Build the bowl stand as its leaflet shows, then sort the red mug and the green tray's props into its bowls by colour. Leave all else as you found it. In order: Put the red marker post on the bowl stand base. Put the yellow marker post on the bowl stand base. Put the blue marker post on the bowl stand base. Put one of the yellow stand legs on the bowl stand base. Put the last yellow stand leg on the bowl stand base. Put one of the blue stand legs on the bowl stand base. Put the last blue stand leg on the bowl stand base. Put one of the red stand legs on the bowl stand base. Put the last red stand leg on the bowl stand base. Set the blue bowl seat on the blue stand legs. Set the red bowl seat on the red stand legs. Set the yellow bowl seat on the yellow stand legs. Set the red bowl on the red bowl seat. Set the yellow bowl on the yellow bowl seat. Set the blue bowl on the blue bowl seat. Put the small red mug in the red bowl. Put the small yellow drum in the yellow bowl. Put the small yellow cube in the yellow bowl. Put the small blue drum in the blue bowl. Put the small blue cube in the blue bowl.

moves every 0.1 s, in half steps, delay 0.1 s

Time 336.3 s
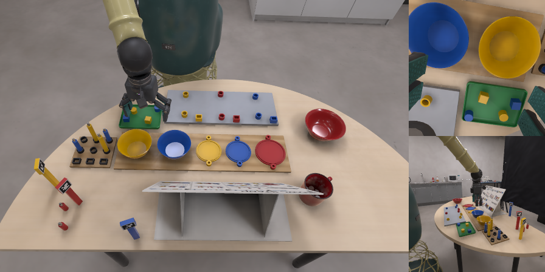C554 R458666390499600500401499514112e422534479

hold
R490498488500502500500
R472496469500506500484
R452494447500508500500
R435492429500512500471
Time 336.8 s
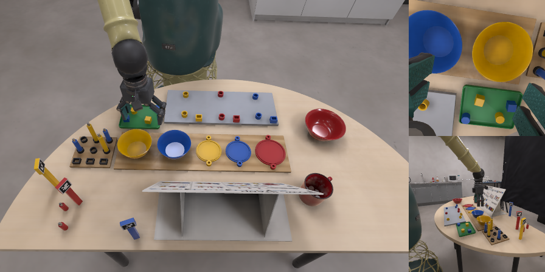C554 R453665384500600500401500517096e420536476

R427490421500514500500
R425492419500514500466
R427494419500514500500
R428492417498514500476
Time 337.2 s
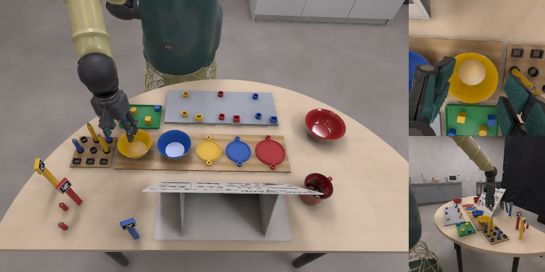C554 R437663366500600501404500527051e413542466

R426492417498514502500
R425494419500514502500
R425496419500514502500e468542450
R427498419498514500500
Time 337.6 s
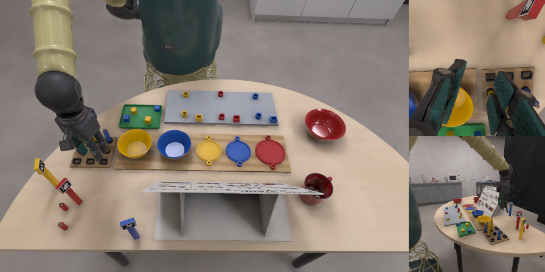C554 R421661348500600501407500537038e407550455

R427500421498512500500
R434504425498512502500
R447508440498510502500
R464512459498508502500
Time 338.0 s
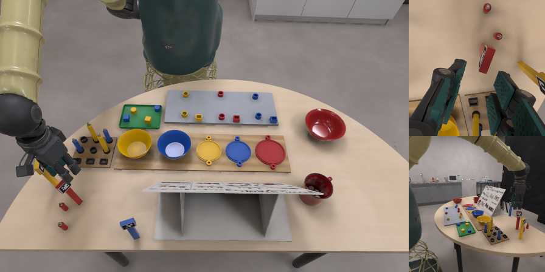C554 R407662332500600501411500545038e401561445

R480510479
hold
R500500498500500500500
hold
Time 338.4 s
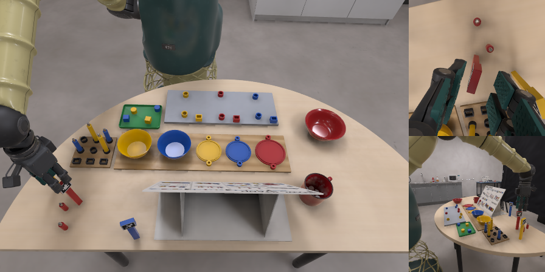C554 R405664330500600500412500547038e401563442

hold
R504512501
R508528502
R508542502
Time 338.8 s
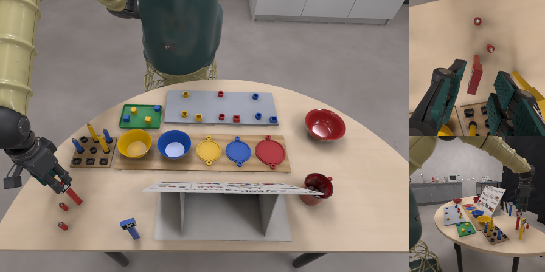C554 R405667330500600500412500547038e401564441

R503544503
R502534502
R502520500
R502508500
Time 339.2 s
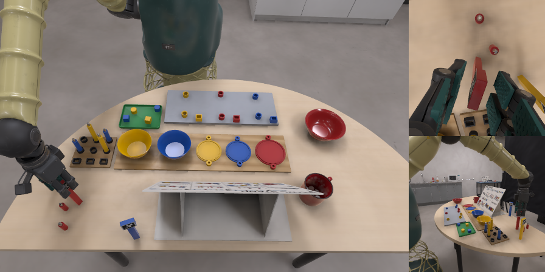C554 R406674330500600500412500547038e401566439

hold
hold
R500500500500498500462
hold
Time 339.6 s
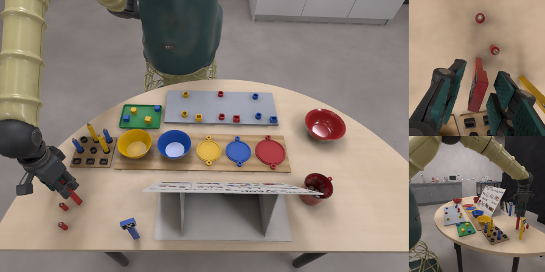C554 R406674330500600500411500546035e401566439

hold
hold
hold
hold
R505476507500498500500
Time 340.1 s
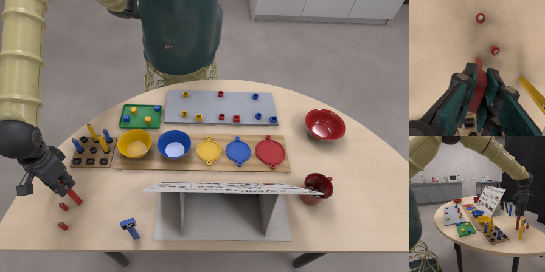C554 R406675330500600500411500546011e401566439

R511454517500492500500
R527446538500480502500
R540454560500470500500
R547458569500464500500
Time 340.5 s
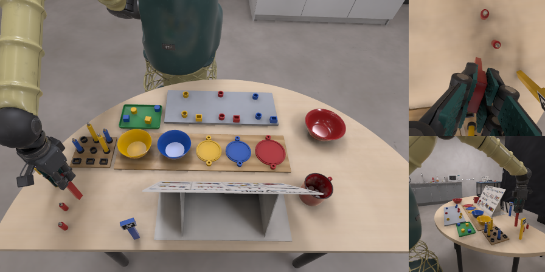C554 R410666336500600500407500537011e402557448

R548462572500462500500
R548466570502464500500e489456553
R549470568502464500500
R549472568502464498500
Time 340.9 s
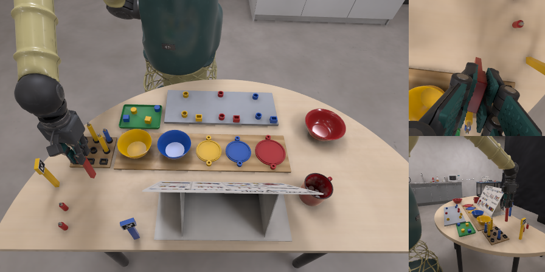C554 R420658351499600499401499510011e400547460

R548472570502464498500
R547476569502464498500
R545484565502466500500
R536494551502472500500
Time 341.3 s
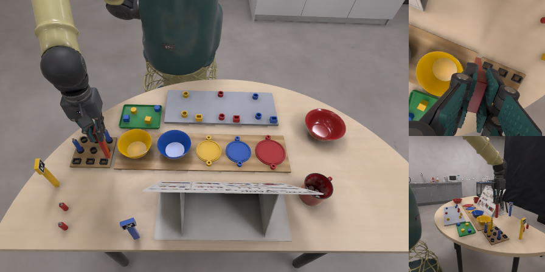C554 R430653366500600500401500483011e399540470

R525500536500480498500
R512504519500490498500
hold
hold
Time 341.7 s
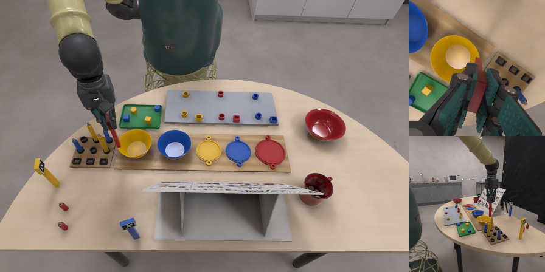C554 R434653373500600500404500471011e398539473

hold
B500500501
B500500508
B500500521
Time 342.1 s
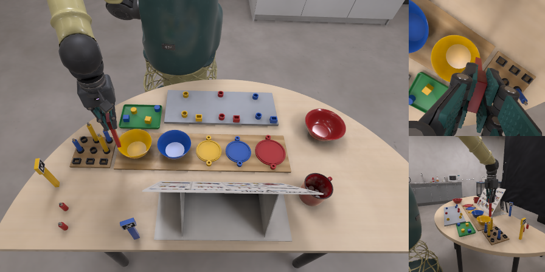C554 R435653373500600500404500471011e398539472

B500500535
R504500499 B500500548
R504500499 B500500560
R504500499 B500500567
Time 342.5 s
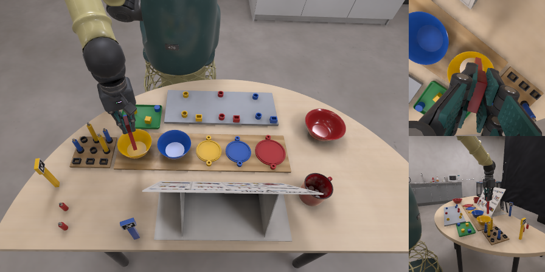C554 R456653369500600500408500460011e410539462

B500500571
B500500572
B500500570
B500500564
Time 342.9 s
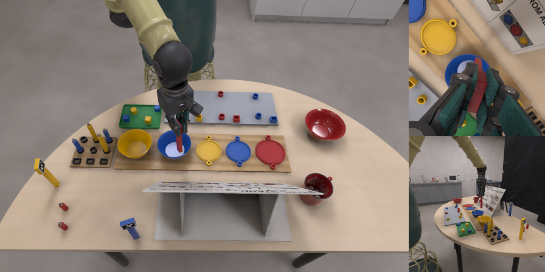C554 R495653370500600500419500441011e430539451

B500500555
B500500544
B500500530
R496498501 B500500515
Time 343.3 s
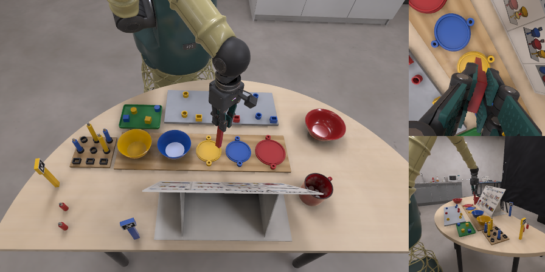C554 R522653375500600500429500430011e443539446

R494498499
R496500499
hold
hold
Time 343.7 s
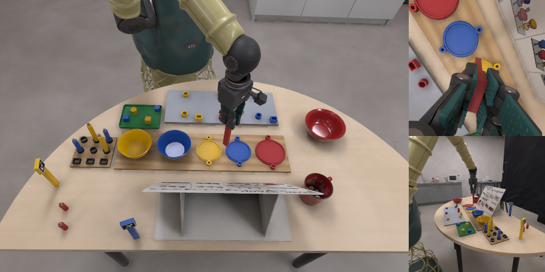C554 R524653376500600500430500429011e443539446

hold
R506504520500490500500
R514508542500478500500
R519508555500470500500
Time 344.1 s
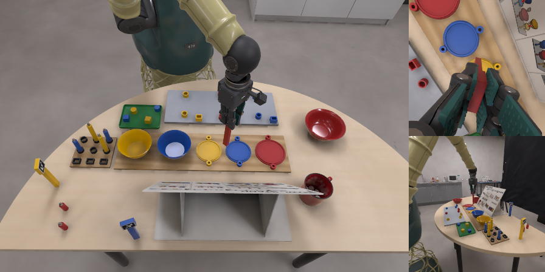C554 R525654379500600500434500425011e443538447

R520506560500468500500
R521510562500466500500
R521510564500466500500
R521510564500466500500
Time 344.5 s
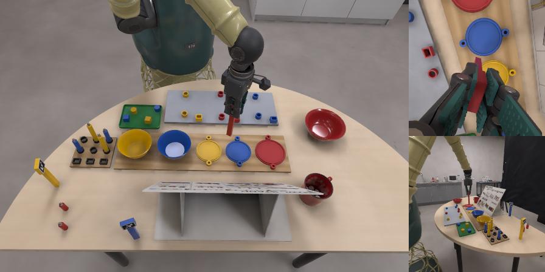C554 R529656392500600500454499411011e442537449

R521508562502466500500
R521510562502466500500
R521512562500466500500
R521516562500466500500
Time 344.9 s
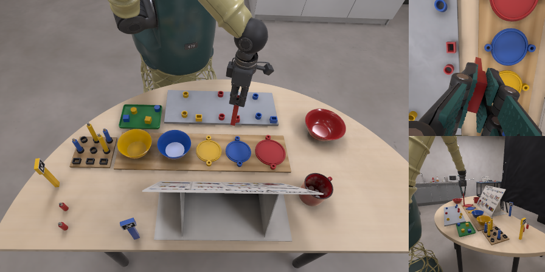C554 R533659405499600500478500402011e442536450

R520518560500468500500
R514522540502478498500
R508524522502488498500e503510484
R504516509e501508486
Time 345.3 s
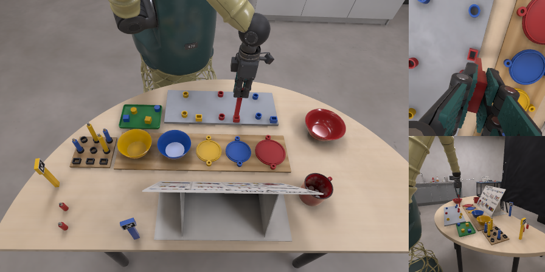C554 R537663416500600500498500400011e443537449

R501506504500498500500
hold
hold
hold
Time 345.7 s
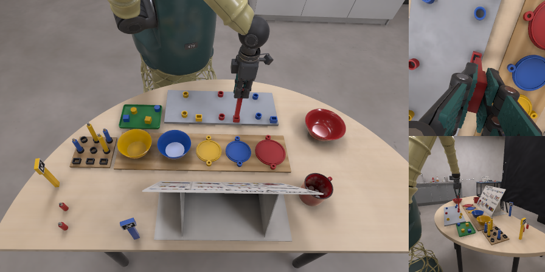C554 R537664417500600500500500400011e443537448

R502502502
R505506505502502502500
R505508505
R503510503
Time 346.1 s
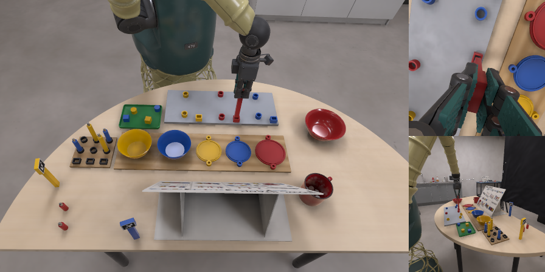C554 R538665417499600501499501400011e445538448

R500510500
R498512500
R500512500
R500512500
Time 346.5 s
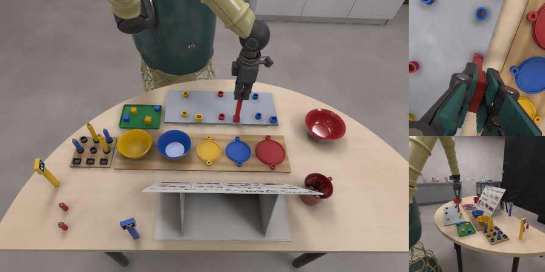C554 R538668417499600501499501400011e446538447

R500510500
R500512500
R500512500
R500510500
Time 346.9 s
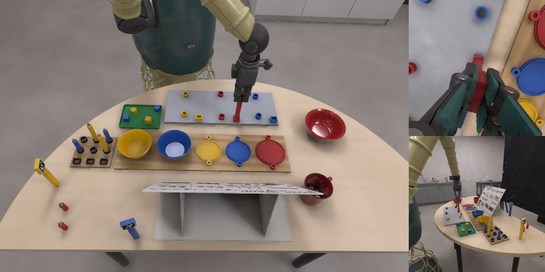C554 R538671417499600501499501400011e447539447

R500508500
hold
hold
R500502500500500500517
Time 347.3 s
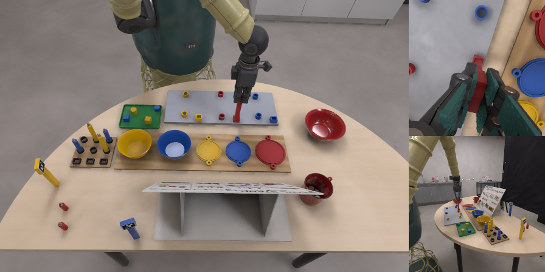C554 R538671417499600501499501400011e448539446

hold
hold
hold
hold
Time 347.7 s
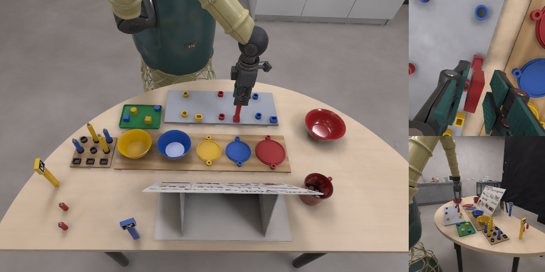C554 R538672417499600501499501400028e448539446

hold
hold
hold
hold
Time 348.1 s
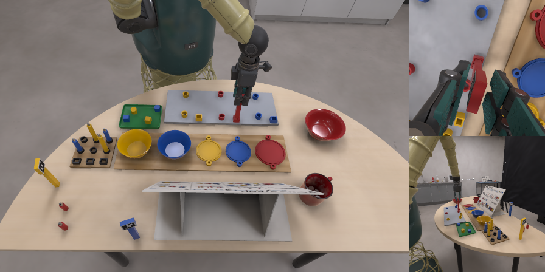C554 R538672417499600501499501400028e448539446

hold
R502498502
hold
R498486500
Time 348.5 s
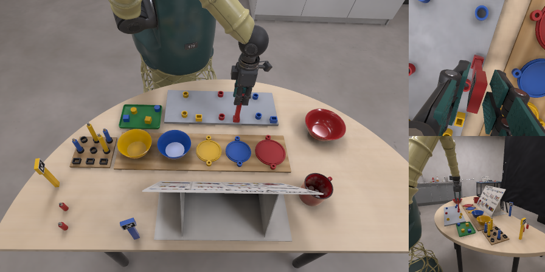C554 R538671418499600501499501400028e448539447

R494464499
R477444495500506500500
R447434489500512500500
R424440484500516500500
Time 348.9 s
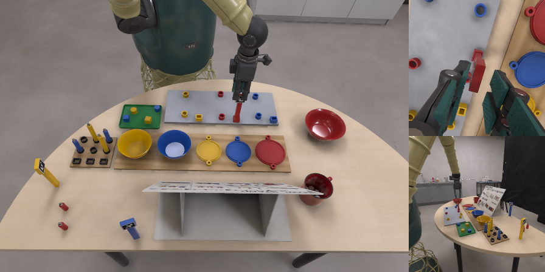C554 R532661416499600501495501400028e439535451

R410454479500520500500
R405470474500522502500e417486525
R402478471500522502500
R398484470500522502503
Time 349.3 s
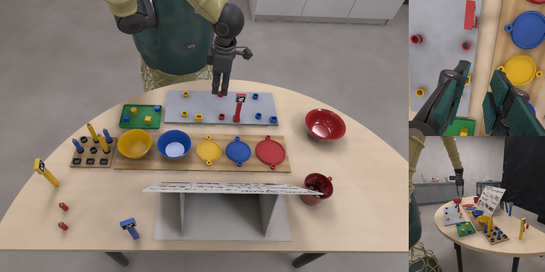C554 R512653411500600500479500402028e420532457

R398486470500524502500
R398492468500524502503
R399496466500524502500
R399498466502524502500
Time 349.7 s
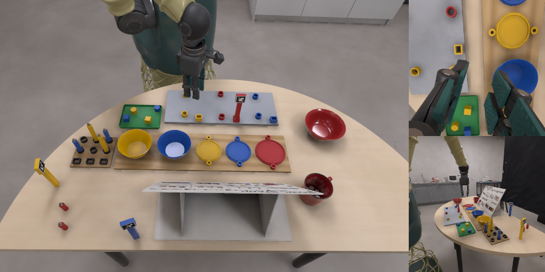C554 R490651404500600500462500407032e405531463

R399498464500524502500e439506518
R400500460500522502500e443508516
R401502458500524502500e437516507
R404504459500524502504e407536486
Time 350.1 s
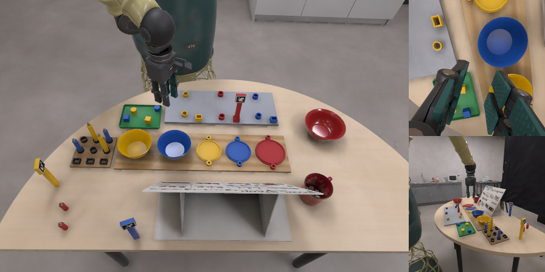C554 R469650395500600501447501415032e390534465

R404506459500522502500e380560468
R403508455500524502504e369580464
R406508453500524502500e370592466
R408508454500524502500e378598470
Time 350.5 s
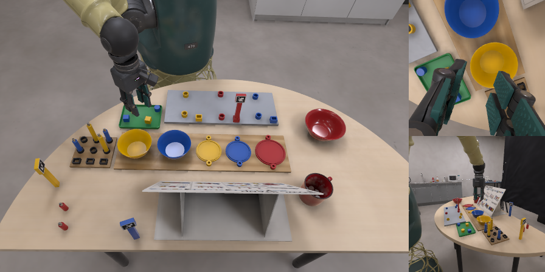C554 R448652386501600501433501426037e362550459

R406510453500524502500e387602474
R404512451500524502500e400602479
R407514449499522504500e412600483
R409512448499524504500e425596488
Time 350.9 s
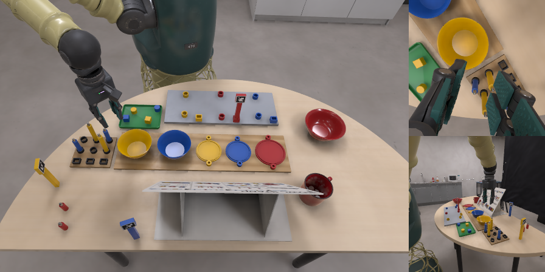C554 R428654375501600501421501438037e339573454

R409514446500524502500e439588491
R407514445500524502500e448578495
R409516446500524502500e460566496
R412516444500524502500e465570492
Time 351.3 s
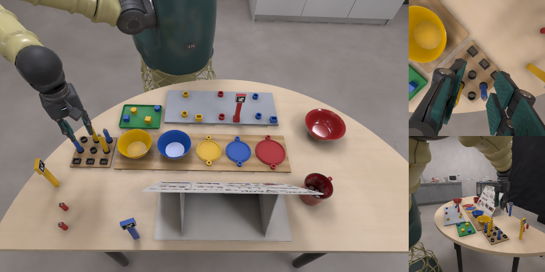C554 R408657364501600501411501454037e327590453

R412518442499522504500e462588486
R414520443499522504500e463602480
R418522446500522502500e469600481
R432522455500518502500e481580484
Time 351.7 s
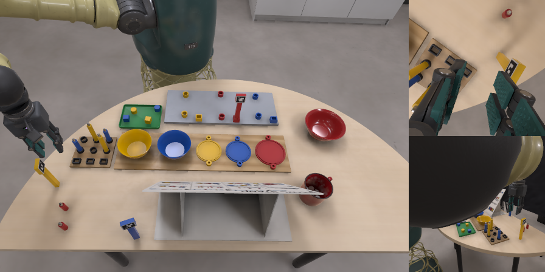C554 R389661351501600501405501468037e320611449

R454520468500514502500e488556489
R476514480497508503500e493536492
R493504494
hold
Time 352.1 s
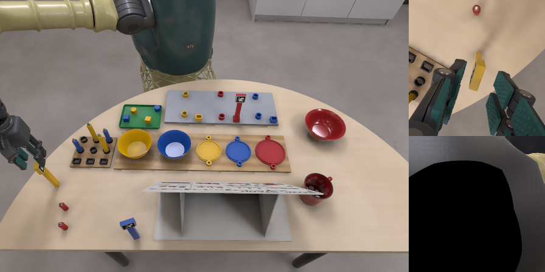C554 R382664346500600500403500475037e318619448

hold
R508496502
R506498499
R504502499
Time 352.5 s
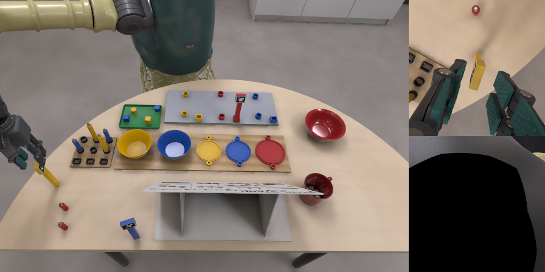C554 R383663346499600500403499474037e319618447

R502518498500502500500
R501534494500504498500
R499544494
R497544495
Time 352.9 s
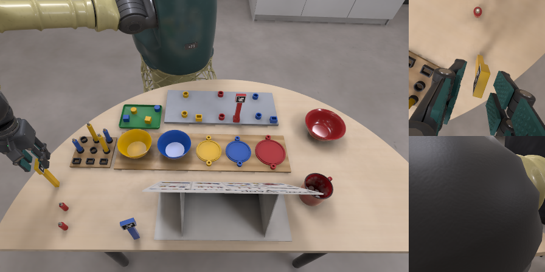C554 R384669346500600500403500476037e318620447

R498528500
R502510500
R503502503
hold
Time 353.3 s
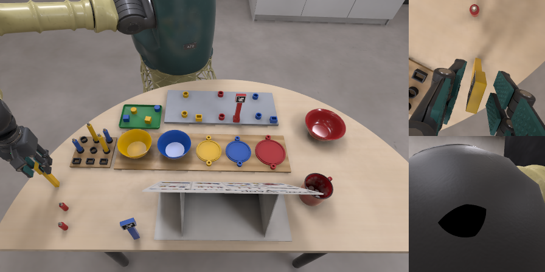C554 R383674345500600500403500476037e318621447

hold
R506496501500500502463
R502498500
hold
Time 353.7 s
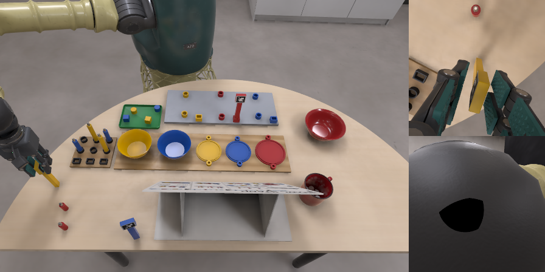C554 R384673345499600500403499476011e318620447

hold
R498502500
hold
hold
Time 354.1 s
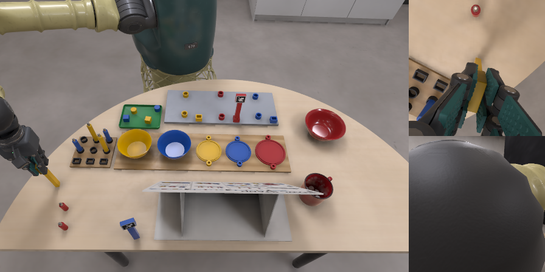C554 R383673345500600500403500476011e318621447

hold
R505476503
R512452509500498500500
R538438524500488500500e506480499
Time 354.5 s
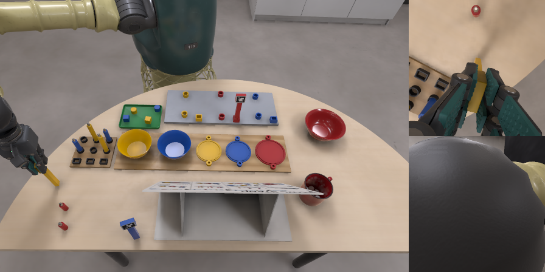C554 R384669346500600500403500476011e318619447

R567440541500478500500e509474498
R585452551500474500500e514470493
R593462555502472500500e514470493
R596472557502470500500
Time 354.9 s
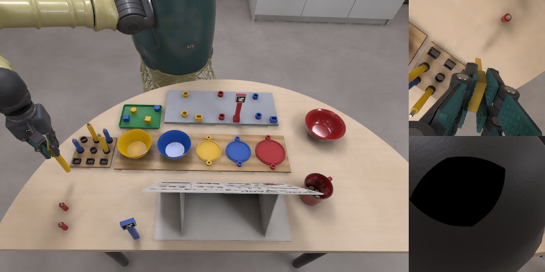C554 R400659356499600500409499458011e321613446

R595476555500470500500
R593482555500470498500
R588486556500470498500
R586490555502470498500e528466482
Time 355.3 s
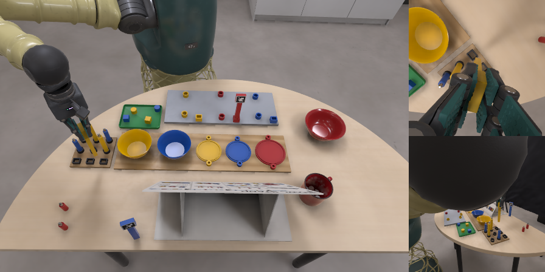C554 R420654368499600499421498439011e326603444

R593490555502470498500e533464478
R597490555500470498500e537458479
R594490557500470498500e541454478
R594494557500470498500e546454475
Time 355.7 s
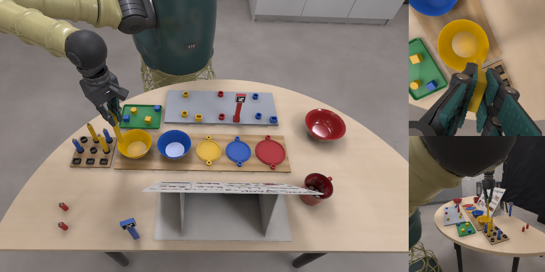C554 R440652380499600500436499423011e335594439

R596496557500470498500e553454474
R594498557502470498500e554456475
R592498557502470498500e559458472
R594502557500470498500e564458471
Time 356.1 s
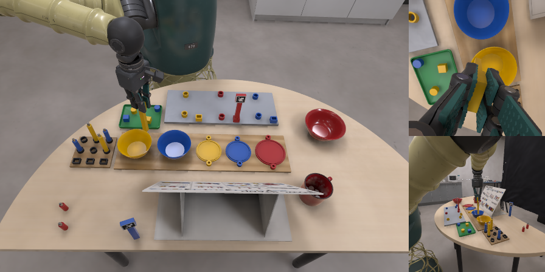C554 R460652393499600500455499411011e347584433

R596504557500470498500e567458472
R594504557500470498500e572462470
R594508557500470498500e576464469
R594514557502470498500e583468467
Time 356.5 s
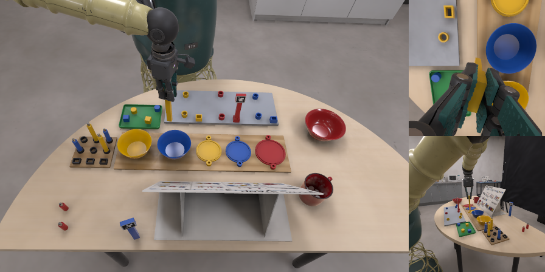C554 R480653405499600499476499403011e363574427

R593518555502470498500e585472467
R587526551500472498500e582480469
R574532545500476498500
R547536529500484498500
